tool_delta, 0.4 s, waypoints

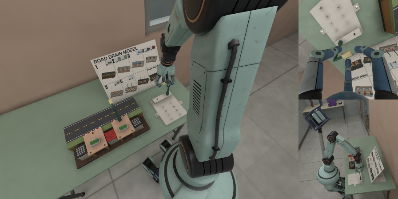R 85 535 462, 0 100 0, -86 0 51, 38, tips 0 -27 146, 23 14 147, -23 13 147. Base. Camera 704, 0 84 55, 100 0 0

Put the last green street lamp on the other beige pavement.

R500500500500500500475t500513500i489493500m512493500 B500500500
